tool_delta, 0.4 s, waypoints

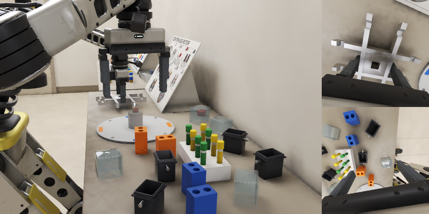R -51 147 643, 0 100 0, -92 0 -39, 110. L -163 329 1276, 0 100 0, 31 0 -95, 74. Base. Camera 367, 0 28 96, 100 0 0

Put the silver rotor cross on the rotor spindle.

R500500499500500500500 L501563420500500501490 B500500500
